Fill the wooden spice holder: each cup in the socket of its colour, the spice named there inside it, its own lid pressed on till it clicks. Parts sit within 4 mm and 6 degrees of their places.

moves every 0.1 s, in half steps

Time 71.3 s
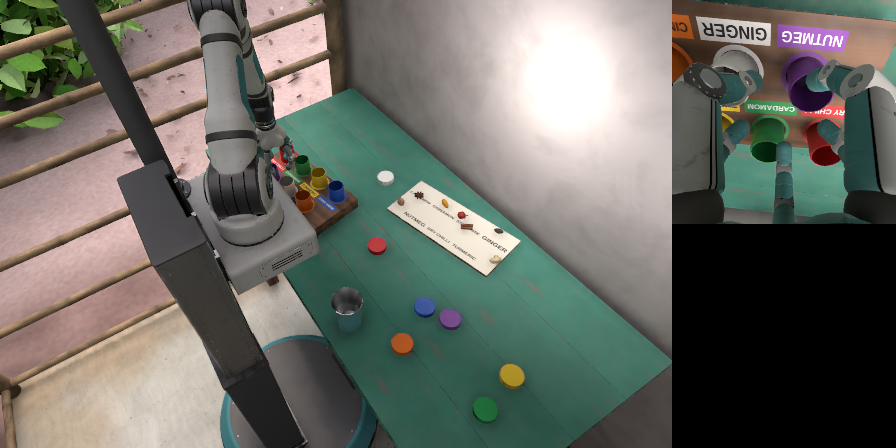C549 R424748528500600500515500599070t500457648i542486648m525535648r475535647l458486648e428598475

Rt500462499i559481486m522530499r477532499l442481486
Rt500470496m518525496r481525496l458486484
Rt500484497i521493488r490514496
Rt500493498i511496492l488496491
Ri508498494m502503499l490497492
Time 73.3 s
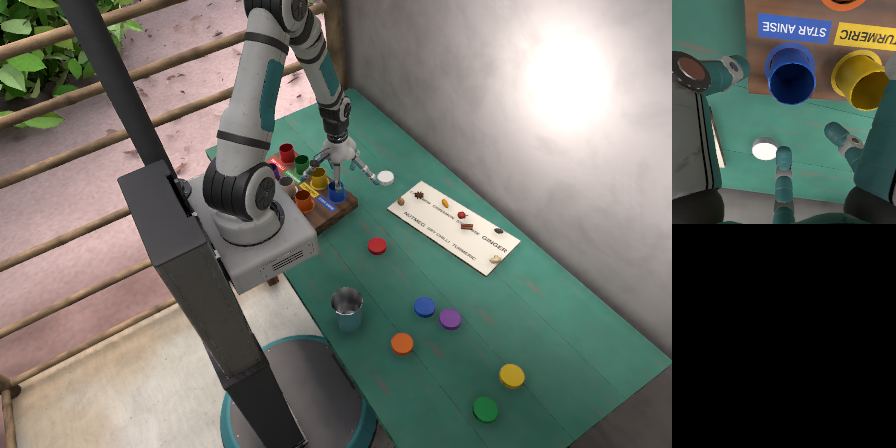C549 R477748508499600500514500599090t500442647i613463629m530541647r471540646l387463629e459595465

R588498463501500498500t500509500m493490492r507490491
R588498463t500510500m494491489r506491489
R588498463t500510497m494492490r506492491
R586498465t500511493m494492494r506492495
R586498462t500511489m497497497r502497497
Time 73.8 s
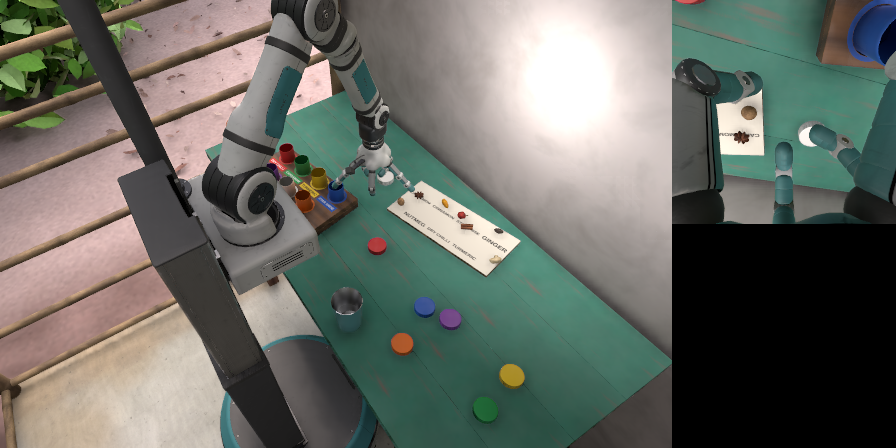C549 R504748498499600500514500599052t500459643i613463629m518525634r482525634l387463629e472597459

R586498462t500510489m498498499r502497499
R588498463498498499500t500510493m498497499
R588498463t500505500i500500501m499498500
R588500463t500498503i498501502m498497499r502497499l502500502
R586498465501500498500t500495501i500500501m500499500r501499500l501500500
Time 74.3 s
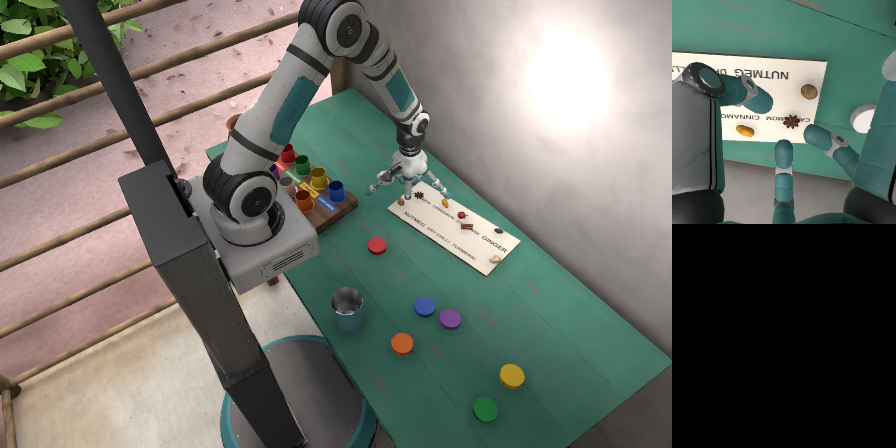C549 R528748488499600500513500599039t500470635i612464629m515521632r484521632l387463629e484601453

R585498464t500501497l500500499
R588498463t500506497l499500499
R588498463t500507497i499500501m499499499r501498499l499500500
R588498463t500502499i500499500m500500501r500500501l499500500
R588498463t500501500i500500499r500501500
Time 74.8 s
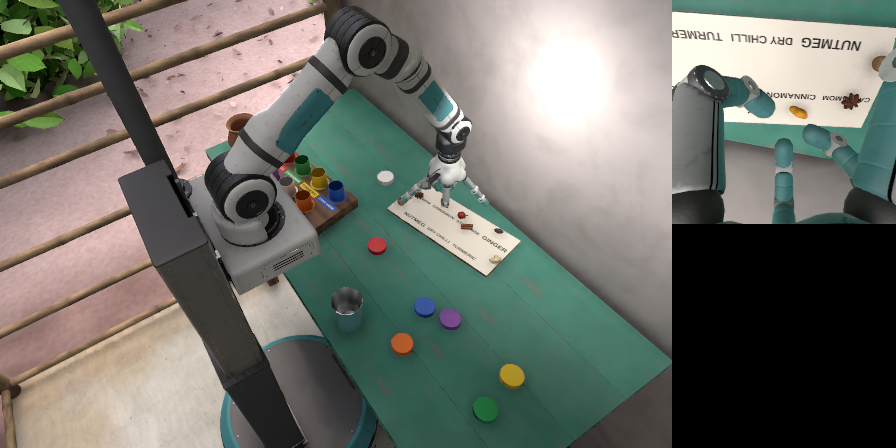C549 R553748479499600500513500599035t500474632i612463629m515520632r485520632l387463629e495608446

R586500462m500501501
R586500462
R588500463501498498500
R586508465i502499498
R584516466i502499498
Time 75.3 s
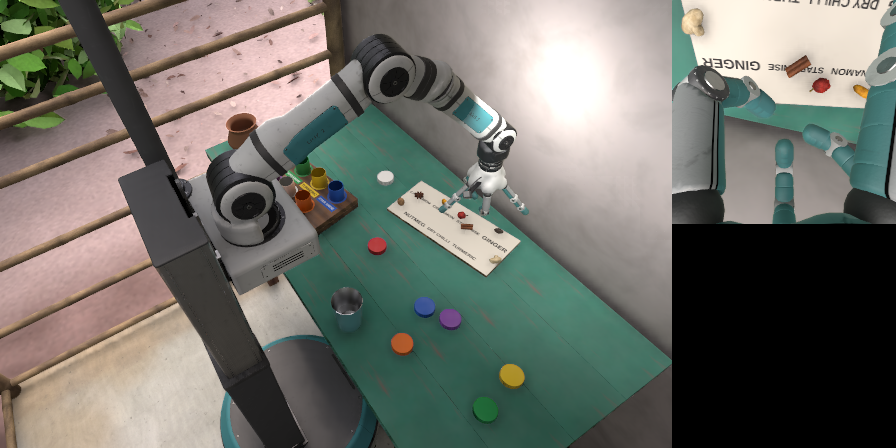C549 R577749470499600500512500599036t500474632i609465633m515521633r485521632l387464630e506620440

R572530470
R556542476i504499496
R533540485
R514532493
R502518497
